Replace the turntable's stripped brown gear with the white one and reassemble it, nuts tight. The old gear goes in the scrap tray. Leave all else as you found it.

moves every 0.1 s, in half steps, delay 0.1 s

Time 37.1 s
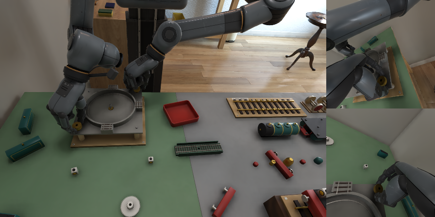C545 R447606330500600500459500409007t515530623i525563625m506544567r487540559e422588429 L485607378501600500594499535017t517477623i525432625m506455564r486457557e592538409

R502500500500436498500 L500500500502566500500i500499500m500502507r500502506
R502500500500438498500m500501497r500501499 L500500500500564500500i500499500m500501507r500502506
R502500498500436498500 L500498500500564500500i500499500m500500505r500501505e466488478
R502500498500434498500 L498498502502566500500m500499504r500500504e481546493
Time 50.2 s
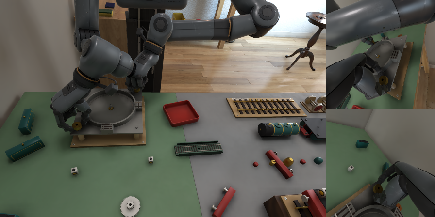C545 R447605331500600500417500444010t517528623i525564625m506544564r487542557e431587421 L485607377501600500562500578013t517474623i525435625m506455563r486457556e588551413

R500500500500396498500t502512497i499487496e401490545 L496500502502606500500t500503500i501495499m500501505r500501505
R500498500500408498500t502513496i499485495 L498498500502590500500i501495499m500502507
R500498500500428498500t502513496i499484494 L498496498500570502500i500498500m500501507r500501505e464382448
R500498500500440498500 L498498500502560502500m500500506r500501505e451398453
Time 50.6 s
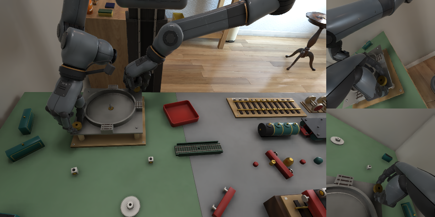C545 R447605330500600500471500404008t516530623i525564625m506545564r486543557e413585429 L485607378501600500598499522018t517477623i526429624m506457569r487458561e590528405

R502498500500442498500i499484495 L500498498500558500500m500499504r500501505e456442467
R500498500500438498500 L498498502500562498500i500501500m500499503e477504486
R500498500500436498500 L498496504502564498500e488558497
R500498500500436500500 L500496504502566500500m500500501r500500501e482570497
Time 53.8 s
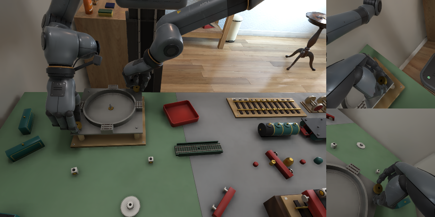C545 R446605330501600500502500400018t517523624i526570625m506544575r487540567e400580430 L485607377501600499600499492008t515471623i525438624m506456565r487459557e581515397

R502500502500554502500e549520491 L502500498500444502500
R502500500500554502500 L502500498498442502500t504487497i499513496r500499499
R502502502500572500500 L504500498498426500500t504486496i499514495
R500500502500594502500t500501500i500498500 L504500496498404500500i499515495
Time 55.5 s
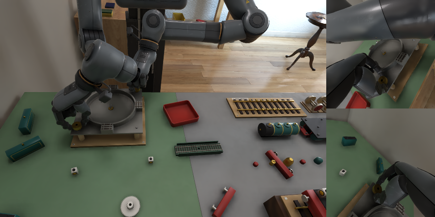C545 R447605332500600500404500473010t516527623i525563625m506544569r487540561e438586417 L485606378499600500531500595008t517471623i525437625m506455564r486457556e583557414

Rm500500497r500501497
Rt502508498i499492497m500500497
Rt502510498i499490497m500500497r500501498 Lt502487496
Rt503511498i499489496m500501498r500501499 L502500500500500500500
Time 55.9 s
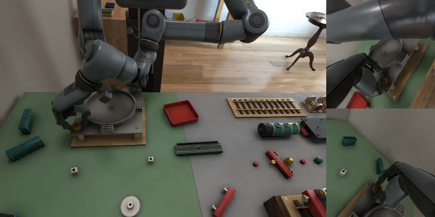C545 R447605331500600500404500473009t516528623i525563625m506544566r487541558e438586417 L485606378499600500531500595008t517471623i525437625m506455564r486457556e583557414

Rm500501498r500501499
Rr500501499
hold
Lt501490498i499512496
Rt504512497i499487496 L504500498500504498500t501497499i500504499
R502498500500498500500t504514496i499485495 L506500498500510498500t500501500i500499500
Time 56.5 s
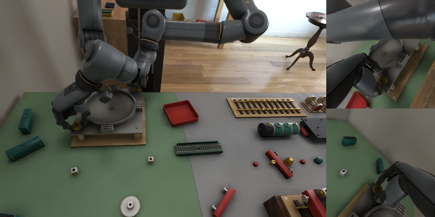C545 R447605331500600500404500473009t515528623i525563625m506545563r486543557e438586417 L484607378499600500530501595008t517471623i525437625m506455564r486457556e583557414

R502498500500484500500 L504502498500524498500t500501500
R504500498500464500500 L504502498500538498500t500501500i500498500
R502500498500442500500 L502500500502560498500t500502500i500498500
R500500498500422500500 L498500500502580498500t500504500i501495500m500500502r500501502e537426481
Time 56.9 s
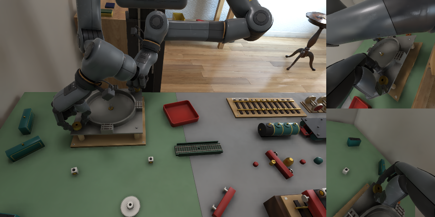C545 R447605331500600500408500461009t516529623i525563625m506545563r486543557e435586419 L485607378500600499544501590012t517473623i525435625m506455564r486457556e586554414

R502500498500404498500e409500544 L496502500502598500500i501495499m500501505r500501505
R502500498500396498500 L496502500502608500500m500502507r500502507
R502500498500410498500 L496498498500594502500t499501500i500499500m500501507r500502506e484372445
R502500500500430498500 L498496498500572502500m500500506r500501505
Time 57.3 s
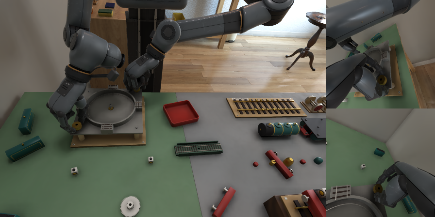C545 R447605330500600500452500412008t516529623i525563625m506545563r486543557e417586427 L485607378501600500591499542017t517477623i526429624m506456568r487459561e591535408

R504498500500440498500 L500496500502560500500r500500504e453404455
R504498500500442500500 L502496498502558500500e458446469
R502500500500440500500 L500498500500562500500m500500501e477502486
R502498500502438498500 L498498502500564500500e488554497
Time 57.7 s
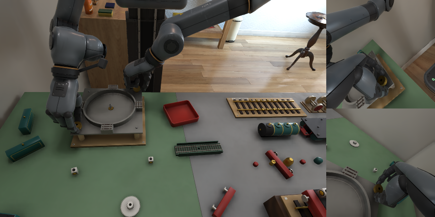C545 R447605330500600500499500400008t515529623i525563625m506545563r486543557e405582431 L485607377501600500600499495018t517477623i526430625m506456574r487460566e584516399

R502498500502436498500 L500498504502566500500e482566497
R502498498502424500500 L502498502502578500500
R502498498502406500500e451450461 L500498502500598500500
R502498498502392498500 L496498500500610500500
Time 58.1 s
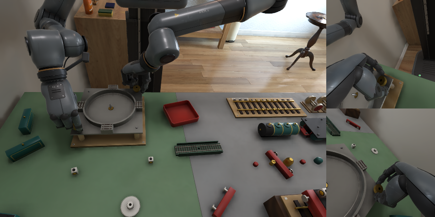C545 R447605330499600500548500413008t515529623i525563625m506545563r486543557e394574428 L485607378500600500585500447018t517477623i526430625m506457575r487460567e579527397

R502498498502388498500e483452429 L498498500500612498500
R502498500500388498500 L500500500500614498500
R504496502500388498500 L500500502500614498500i500501500e398486479
R504498502502394500500 L500500502498606498500t500496500i499505500e411474484
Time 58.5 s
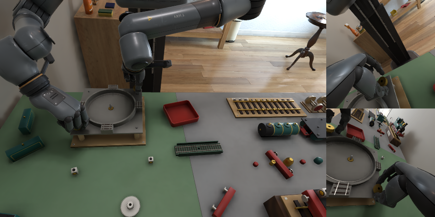C545 R448606329499600499597500476009t516529623i525563625m506545563r486543557e390564414 L484607378499600500519500402018t517477623i526430625m506457575r487460567e560531391

R502498502502404500500 L500500500498594498500
R502496502500422500500 L502500498498576498500t500496500i499505500
R502498502500444500500t504513497 L502500500498556498500t500502500i499505500
R500498502500468500500t501506499i499493498 L502500500498534498500t500502500i499505500e482490499
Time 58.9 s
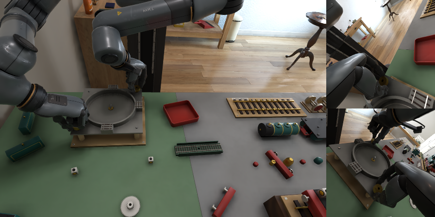C545 R449605329500600500589500545009t517529623i525563625m506545563r486543556e397558398 L484607378499600501451500413013t517475623i525435625m506457575r487460567e545527389

R500498502500490502500t499500500i500501500 L500500502498514498500i499506500
R498498502500512502500t499499500 L498500500498492498500t501495500i500504499
R498498500500530500500t500499500i500502500 L498500498500472500500t501489498i499509496m500500498r500500497
R498500498500550500500t500498500i500502500 L500500498500450502500t502484496i499514494m500500497
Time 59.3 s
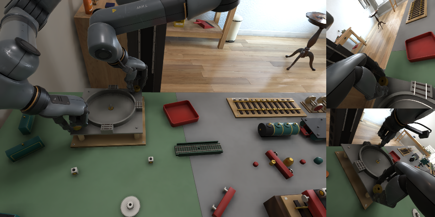C545 R449605330500600500584500554011t516527623i525564625m506545563r486543556e399557396 L485607378500600500441500420012t517476623i525438626m506457575r487460567e543526389

R498500498500570500500t500497500i500503500 L500500498500430500500i499515494r500500497e540504501
R498500500500588500500t500496500i500505500m500499505r500499504 L500500500500412500500t503486496i499516494m500500497r500500497
R498500502500602500500t501497500m500500506r500498506 L500498500500396500500m500500497r500500497e579506509
R498500502500610500500m500500506r500497507e472534588 L502498498500388502500m500500497r500500497e593500514
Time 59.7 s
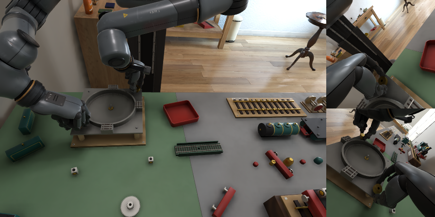C545 R448605329499600500600501507016t516524623i525568625m506545564r487542557e392561406 L484607378500600500486500401008t515472623i525438625m506456571r487460563e551528390

R498500502498612500500m500500506r500499505 L502500498498386502500m500500497r500500497
R500502504498610500500m500499505r500500504e509546576 L502500498498386502500e598486527
R500502504498610500500m500499504 L504500498500386502500i499515495m500500497r500499497
R500500502498598500500r500500502 L504500498500400502500e572468527
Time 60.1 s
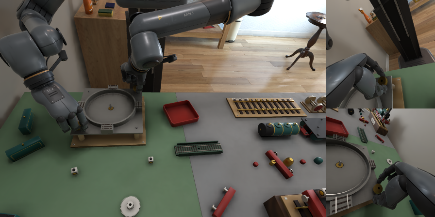C545 R447605330500600501573501431018t517523623i526571625m506544572r487540565e389569424 L484607378501600499564499423008t515472623i525439624m506456568r487460559e571527394

R502500502498578500500m500500501 L504500500500420502500t505486497m500500497e545456517
R502502502500566502500 L502500500498434500500i499516494m500499498r500499499e525446508
R500504502500562502500 L504502498498438500500e516448505
R500502502500558502500 L504502500498442500500
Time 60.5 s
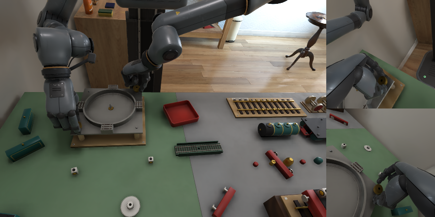C545 R447605330501600500518500402018t517523623i526571625m506544574r487540567e398578430 L484607377501600500597499477008t515472623i525438625m506456564r487458557e581518397

R502502504500556502500 L504500502500444502500e540540527
R502500502500556502500 L504500502500444502500
R504500502500558502500 L506502500498440500500
R502500502500576502500 L506502500498420500500
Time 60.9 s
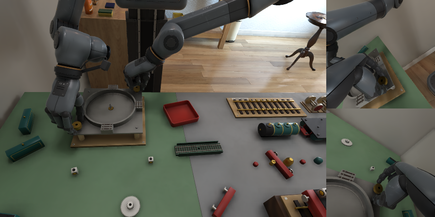C545 R447605330501600500475500403018t517523623i526571625m506544574r487540567e408584429 L484606377500600501598500519009t515472623i525438625m506455564r487458557e588523402

R500502504500598502500t500502500i500497500 L506500500498400500500
R504500502500600502500t500504500i500494500 L506500500496398500500
R506498502500590502500t500504500 L506500500496406500500
R504500502500570502500t500504500i500494500e561490462 L504500502498426500500e463562513
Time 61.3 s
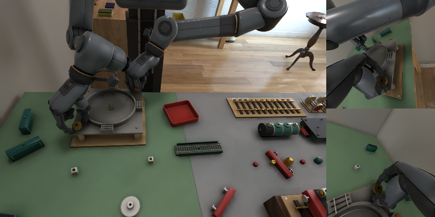C545 R447605331501600499421500438015t517524623i525568625m506544574r487540567e426587422 L485607378499600501566500575008t516471623i525438625m506455564r487458557e590547412

R500500502502550500500t500503500i500494500e550490474 L504500502498448498500
R500500502502526500500t500503500i500499499 L504500502498472498500
Rt501504499i500495498
Rt501510497i499489496m500500497r500500497
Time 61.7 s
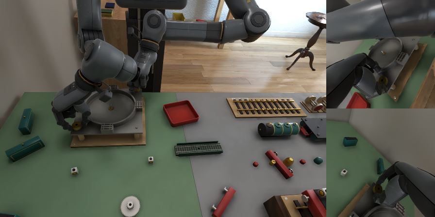C545 R447605331501600500404501473011t517526624i525564626m506544574r487540567e437586417 L485607378499600500531500595009t517472623i525438625m506455564r487458557e584556414

Rt502515496i499483495
R500500500500500500500m500500497r500500497
Rm500500497r500500497
Rm500500497r500500497 L502500500500502498500t502493498i499509497
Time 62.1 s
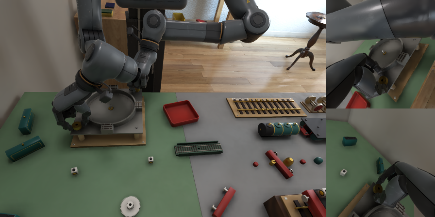C545 R447605331500600500404500473009t516528623i525563625m506544572r487540564e437586417 L485607378499600500531501595009t517472623i525438625m506455564r487458557e584557414

Rm500500497r500500497 L502500500500504498500t500499500i500501500
R502500502500492500500 L502500500500514498500t500501500i500499500
R502500500500476500500m500500497r500500497 L502500500500528498500t500501500i500498500
R500500500500456500500 L502500500500546498500t500502500i500498500
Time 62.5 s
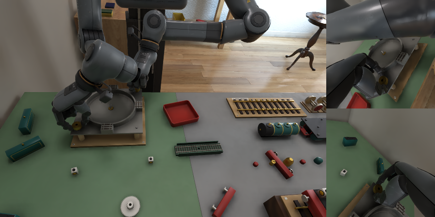C545 R447605331500600500404500471009t516528623i525563625m506544568r487540560e437586417 L485607377500600500535500594011t517473623i525436625m506455564r487458557e584556414

R500500500500434500500 L500500500500568500500t500502500i500498500e537442491
R500500500500414500500i499484494m500500497r500501499 L498500502500588500500t500504500i500494500m500501504r500501503
R500500498502398500500 L496500502500604498500t500503500m500501507r500502506
R500500498502400500500 L496498500500602500500m500501507r500502506e494372446
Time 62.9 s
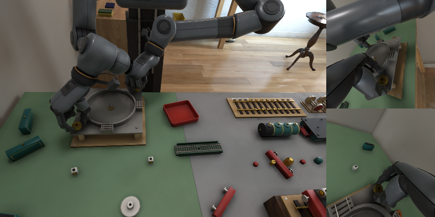C545 R447605331500600500427500432008t516529623i525563625m506544565r487541558e425587424 L485607378500600500573500568015t517475623i525433625m506456565r487458557e591544412

R500500500500418498500m500501499r500501499 L498496498502582502500i500500499m500500506r500501506
R500500500500434498500 L498498500502566500500m500500504r500500504
R502500500500440498500 L500498502500560500500i500501500r500500503e451418459
R502500500500440498500 L500498500500558500500m500500502e464470476
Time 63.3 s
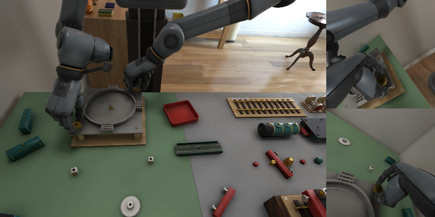C545 R447605330499600500481500402009t516529623i525563625m506545563r487542557e410584430 L485607378500600500599500512017t517477623i526430625m506457573r487460565e586520401

R500500500500438498500 L498498502502562500500r500500501e483530491
R500498500500438498500 L500498504502566500500e488570499
R500498498502434498500 L500498504502570500500
R502500498502416500500 L500498502500584498500
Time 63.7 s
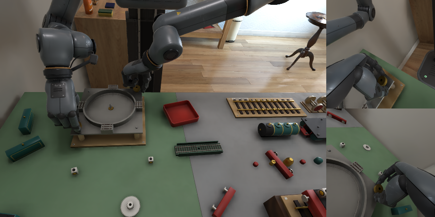C545 R447605330500600500527500404009t516529623i525563625m506545563r487542557e399579430 L485607377500600499595500467018t517477623i526430625m506457575r487460566e582522398

R500498498500398498500 L498500502500602498500
R500498496500390498500e467446436 L496500502502612498500
R502498496502388498500t505514496i499485495r500501500 L498500502502614498500
R502498498502388498500 L500500502500614498500e398498477
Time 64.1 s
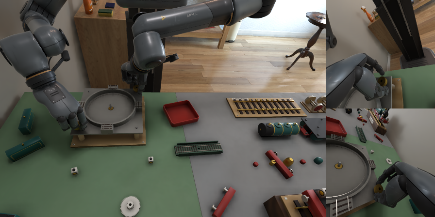C545 R448606330499600500584501445009t516528623i525562625m506545563r487542557e389568421 L484607378500600500550500414018t517477623i526430625m506457575r487460567e568530393

R502496500500390498500 L502500502498612498500t500498500i500503500e402480481
R504496502500398500500 L502500500498602498500t500495500i499506500
R504498502500410500500t501514496 L502500500500590498500e435484494
R502498502502430500500 L502502500498568498500t500496500i499506500
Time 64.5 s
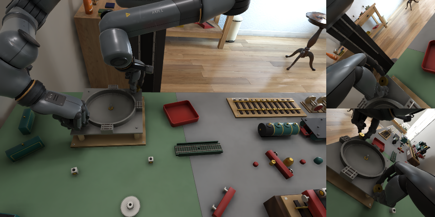C545 R448605330500600499597500523009t518528623i525563625m506545563r486543557e394560403 L484606378499600500472500404014t517476623i525433625m506457575r487460567e549528389

R502496502502452500500t501511497i499488496 L502500502498548498500t500501500i499506500
R502498500500478502500t501504499i500496499 L502500502498526498500t500498500i500504499
R502498500500500502500t501500500i500501500 L500500500500506498500t501491498i500508497m500500498r500500498
R500498500500520500500t500499500i500501500 L500500500500484500500t501484496i499513495m500500497r500500497
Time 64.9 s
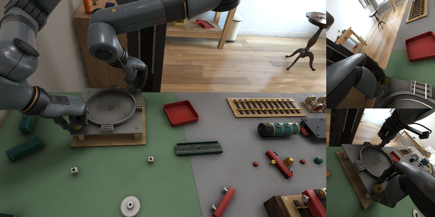C545 R449605330500600500582500557010t518528623i525563625m506545563r486543557e399557395 L485606378500600500438500421011t517475624i525437626m506457575r487460567e542526389

R498498500500536500500t500499500i500502500 L500500500500464500500t502484496i499514495
R498500500500558500500t500498500i500502500 L500498500500440500500t502484496i499515495m500500497r500500497
R498500500500578500500t500495500i500506500m500500502r500499501 L498500500498422500500m500500497r500500497e548504503
R496500500500594500500m500500506r500499505 L498500500498404500500m500500497
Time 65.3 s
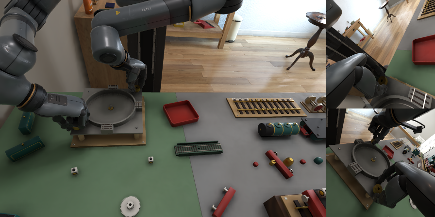C545 R449605329500600500594500533013t518525623i525566625m506545563r486543557e395559400 L485607378500600500460500408008t515472623i525438625m506457572r487460563e546528389

R496500500500606500500t499498500m500498507r500497507e468532584 L500498500500392502500t504485496m500500497r500500497e585500510
R496500502500610500500i500501500m500499508r500498507 L500500500500388502500
R498500502498612500500r500499505e496540581 L502500500500388502500m500500497r500499497e598492523
R500502504498612502500m500501504r500500503 L502500498500386502500
